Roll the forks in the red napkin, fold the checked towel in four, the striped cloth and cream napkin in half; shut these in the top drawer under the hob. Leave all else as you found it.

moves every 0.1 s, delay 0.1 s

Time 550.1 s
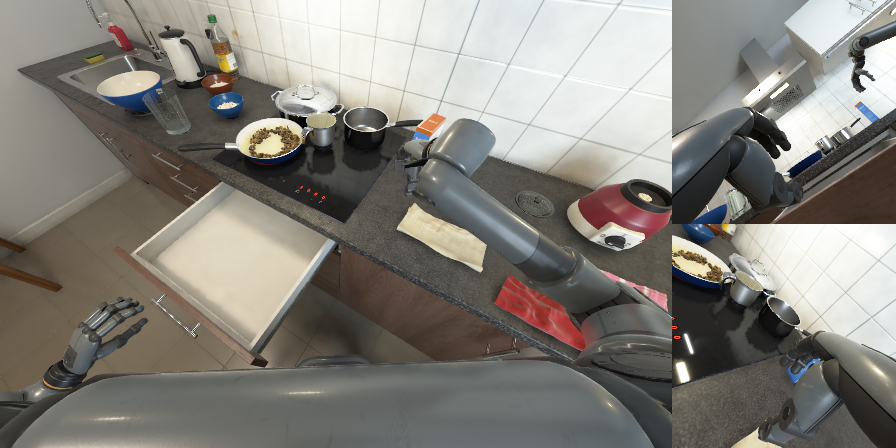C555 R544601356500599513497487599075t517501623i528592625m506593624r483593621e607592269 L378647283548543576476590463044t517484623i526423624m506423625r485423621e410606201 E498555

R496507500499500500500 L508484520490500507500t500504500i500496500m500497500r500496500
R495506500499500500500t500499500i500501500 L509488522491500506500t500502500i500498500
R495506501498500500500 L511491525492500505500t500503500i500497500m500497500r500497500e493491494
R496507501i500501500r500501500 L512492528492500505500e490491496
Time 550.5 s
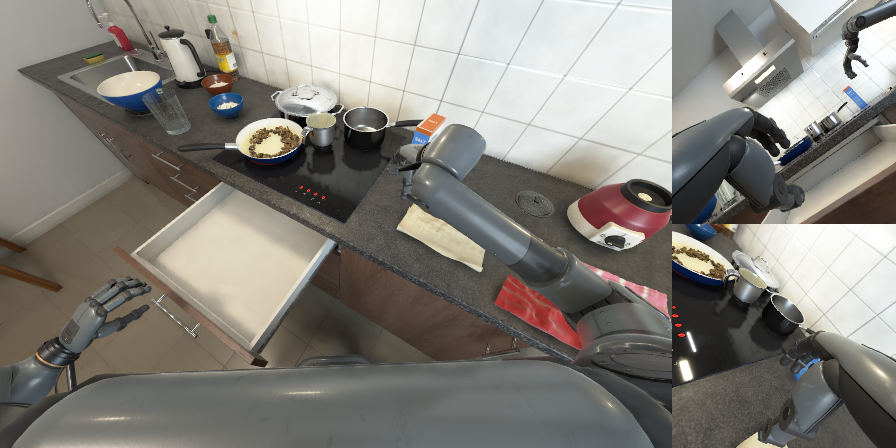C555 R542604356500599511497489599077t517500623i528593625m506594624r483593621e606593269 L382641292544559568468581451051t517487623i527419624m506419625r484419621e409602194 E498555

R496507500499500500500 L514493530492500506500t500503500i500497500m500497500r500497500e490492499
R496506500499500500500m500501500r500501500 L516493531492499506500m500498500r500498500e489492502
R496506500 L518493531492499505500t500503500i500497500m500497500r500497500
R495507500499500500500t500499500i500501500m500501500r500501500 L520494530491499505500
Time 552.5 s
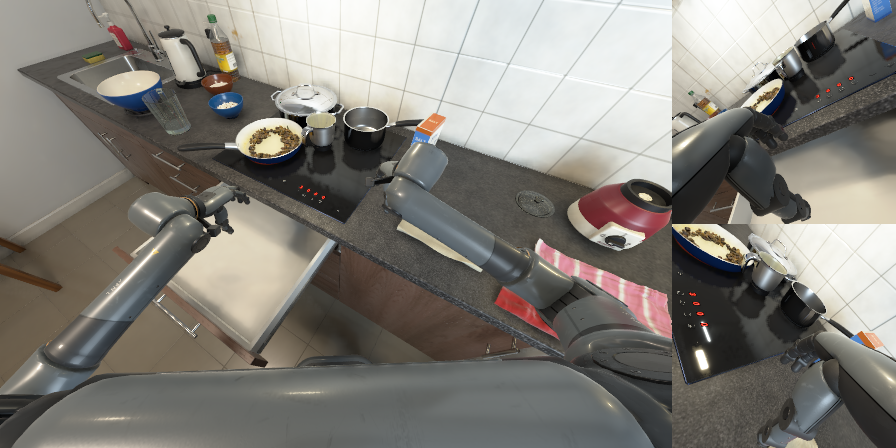C555 R534618357500600502497498600083t516497623i528597625m506597624r483596621e599597273 L431629347505598517479517404080t517502623i528405625m506405625r483405621e389599232 E498555

R496507500499500500500 L544489511492489501500
R496507500499500500500i500501500m500501500 L546489510492489502500t500501500i500498500m500498500r500498500
R496507500499500500500 L547488508492489502500t500501500
R496506500499500500500 L540489506493491501500
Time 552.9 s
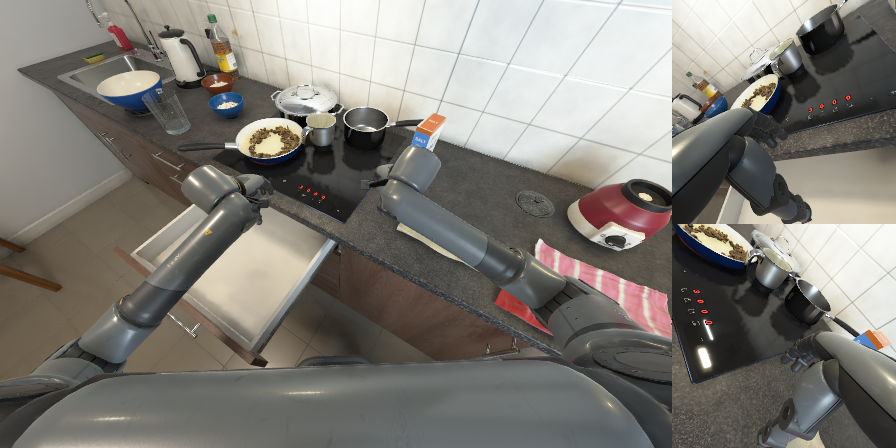C555 R532621357500600501497499600085t516496623i528597625m506597624r483597621e598599273 L453623352500600504498504400084t517504623i528403625m506403625r483403621e403607257 E498555

L521494503
L505499500499499500500
hold
hold
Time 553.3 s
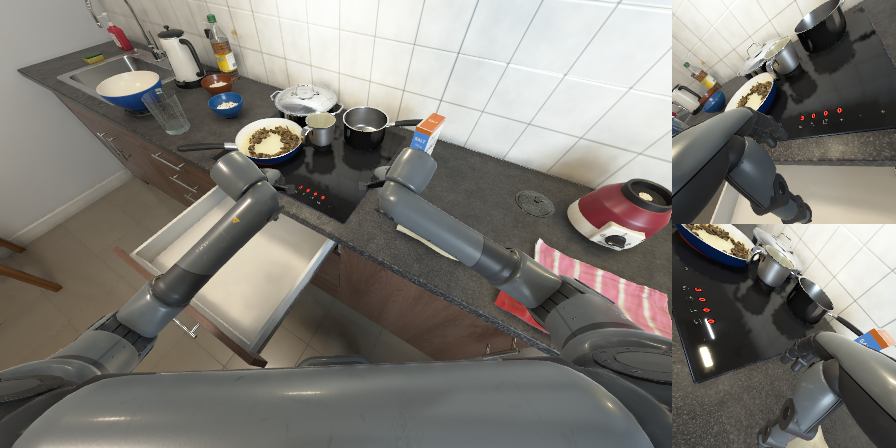C555 R531622357500600500497500600085t516496623i528598625m506597624r483597621e597599273 L459622352500600500503500400085t517504623i528403625m506403625r483403621e407608262 E498555

hold
hold
R501501501
R501500500
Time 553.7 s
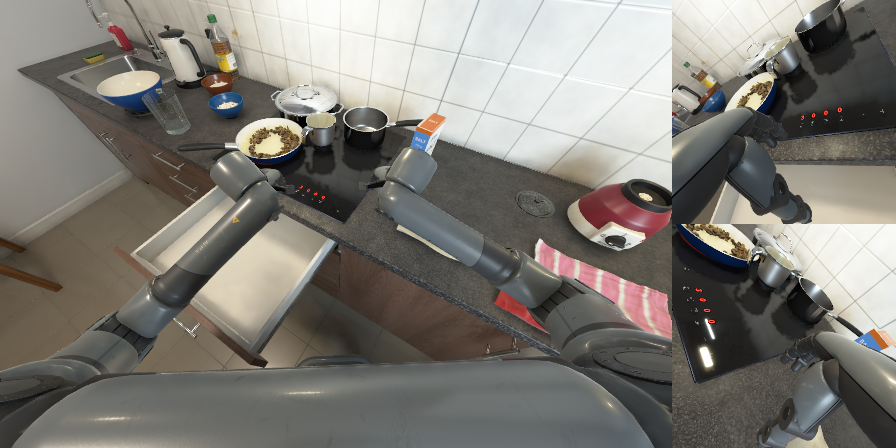C555 R531622357500600500497500600085t516496623i528598625m506597624r483597621e597599273 L459622352500600500502500400085t517504623i528403625m506403625r483403621e407608262 E498555

hold
hold
hold
hold
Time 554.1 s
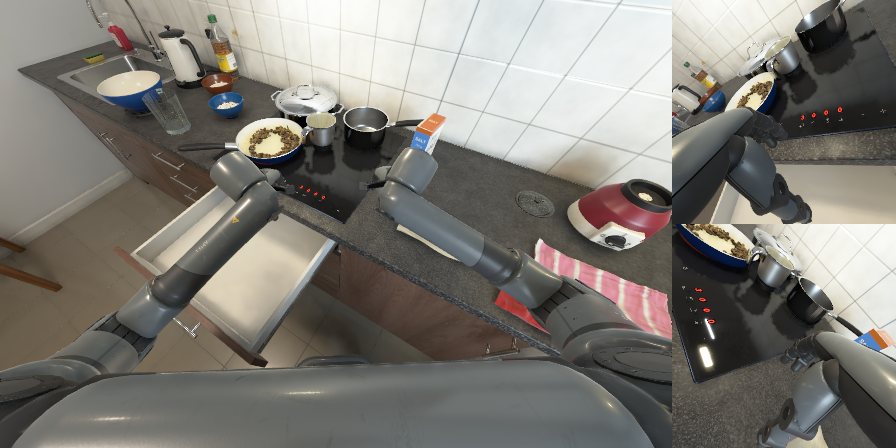C555 R531622357500600500497500600085t516496623i528598625m506597624r483597621e597599273 L459622352500600500502500400085t517504623i528403625m506403625r483403621e407608262 E498555

B500500494
B500500483
R500500500 B500500468
R502500500 L502499500 B500500455
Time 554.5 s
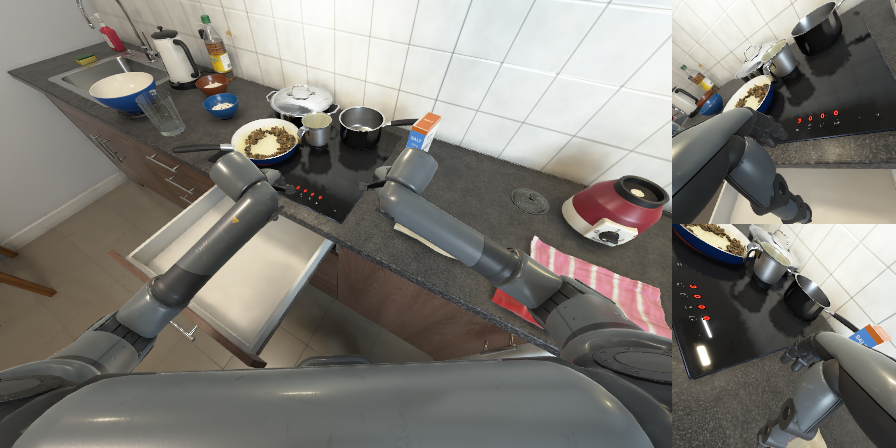C555 R532622357500600500497500600085t516496623i528598625m506597624r483597621e597599275 L459622352500600500502500400085t517504623i528403625m506403625r483403621e407608261 E498555

B500500444
B500500436
R501500499 L501500500 B500500430
R501500499 L501500500 B500500426
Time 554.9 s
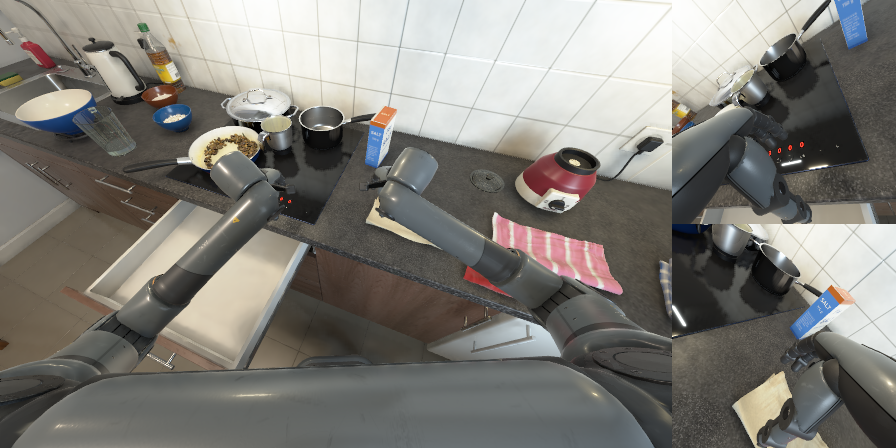C555 R532622357500600500497500600085t516496623i528598625m506597624r483597621e596599276 L459622352500600500502500400085t517504623i528403625m506403625r483403621e406608260 E498555

B500500425
B500500427
B500500432
B500500439
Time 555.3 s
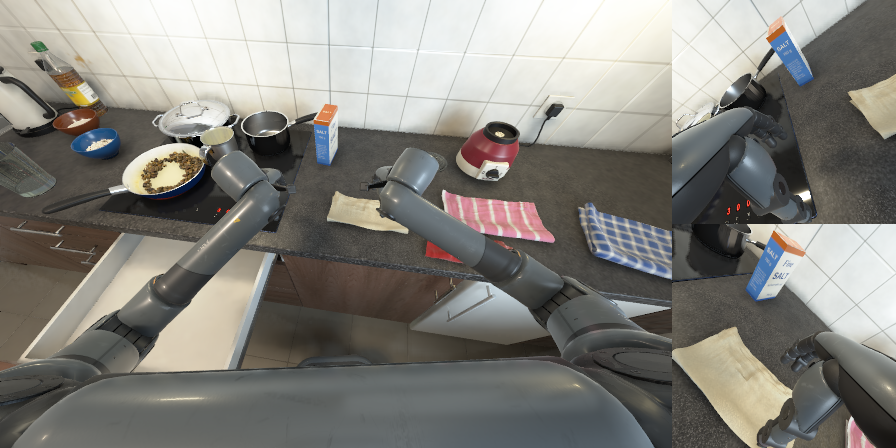C555 R532622357500600500497500600085t516496623i528598625m506597624r483597621e596599276 L459622352500600500502500400085t517504623i528403625m506403625r483403621e406608260 E498555

B500500448
B500500459
R498500500 L498500500 B500500473
B500500487
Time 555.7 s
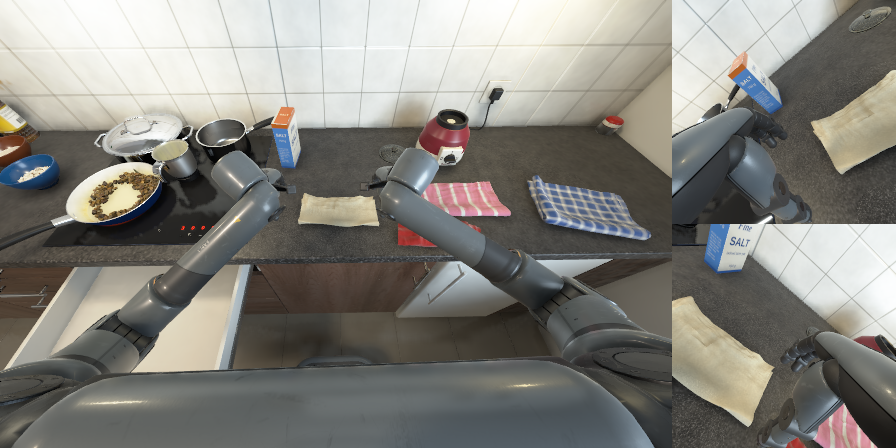C555 R532622357500600500497500600085t516496623i528598625m506597624r483597621e597599274 L459622352500600500502500400085t517504623i528403625m506403625r483403621e407608261 E498555

R497499500 L497500499
R498499500
hold
hold
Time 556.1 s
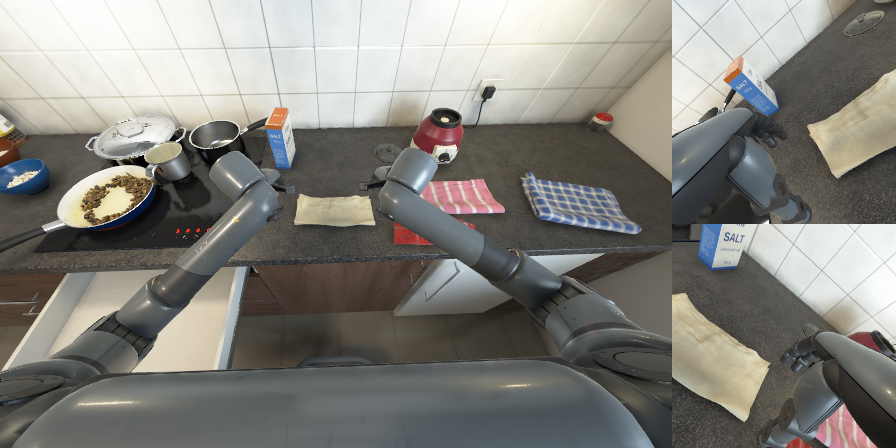C555 R531622357500600500497500600085t516496623i528598625m506597624r483597621e597599273 L459622352500600500502500400085t517504623i528403625m506403625r483403621e407608262 E498555

hold
R495507492499500500500 L513508496499500500500
R489513484498500500500 L525516492498500500500
R488516483498500500500 L528519491497500500500
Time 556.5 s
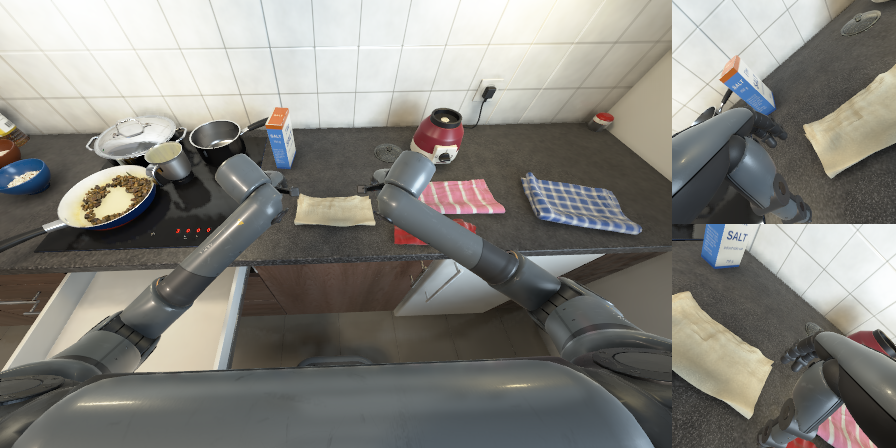C555 R530624354500600499497501600085t516496623i528598625m506597624r483597621e597599273 L462624351500600499502499400085t517504623i528403625m506403625r483403621e408608262 E498555

R489516486498500500500 L525519492
R490517489497500500500 L521519494498500500500
R491517492497500500500 L516519496497500500500
R491518495 L512519498
